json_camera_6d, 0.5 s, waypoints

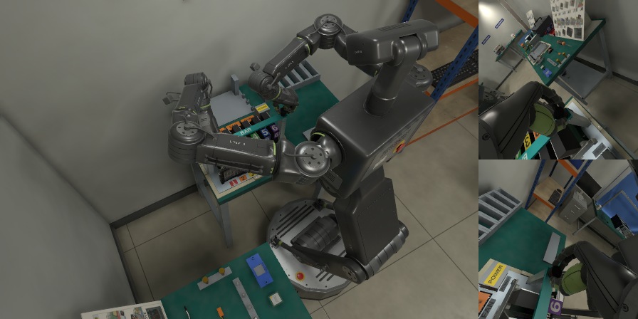R 166 -185 1251, 2 52 85, 94 -30 16, 19, tips 15 30 124, 23 65 125, 5 63 125, -10 41 56, -22 42 51. L -120 -52 1179, 4 52 85, -23 -82 52, 19, tips 16 -29 124, 24 -62 126, 6 -63 125, -10 -42 56, -22 -42 51. Base. Camera 1136, -2 -53 -85
{"right": {"position": [0.166, -0.185, 1.251], "rotation": [-0.337, -0.798, 0.499, 0.941, -0.297, 0.161], "gripper": 0.019, "thumb": [0.015, 0.030, 0.124], "index": [0.023, 0.065, 0.125], "middle": [0.005, 0.063, 0.125], "ring": [-0.010, 0.041, 0.056], "little": [-0.022, 0.042, 0.051]}, "left": {"position": [-0.120, -0.052, 1.179], "rotation": [-0.973, 0.214, -0.090, -0.229, -0.825, 0.517], "gripper": 0.019, "thumb": [0.016, -0.029, 0.124], "index": [0.024, -0.062, 0.126], "middle": [0.006, -0.063, 0.125], "ring": [-0.010, -0.042, 0.056], "little": [-0.022, -0.042, 0.051]}, "base": [0.000, 0.000, 0.000]}

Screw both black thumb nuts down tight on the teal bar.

{"right": {"position": [0.167, -0.185, 1.250], "rotation": [0.314, -0.812, 0.493, 0.949, 0.252, -0.188], "gripper": 0.004, "thumb": [0.018, 0.057, 0.114], "index": [0.022, 0.052, 0.121], "middle": [0.005, 0.051, 0.120], "ring": [-0.010, 0.043, 0.056], "little": [-0.021, 0.042, 0.051]}, "left": {"position": [-0.120, -0.051, 1.178], "rotation": [-0.907, -0.344, 0.242, 0.420, -0.782, 0.461], "gripper": 0.004, "thumb": [0.016, -0.056, 0.114], "index": [0.022, -0.049, 0.121], "middle": [0.006, -0.053, 0.120], "ring": [-0.011, -0.042, 0.056], "little": [-0.021, -0.041, 0.051]}, "base": [0.000, 0.000, 0.000]}
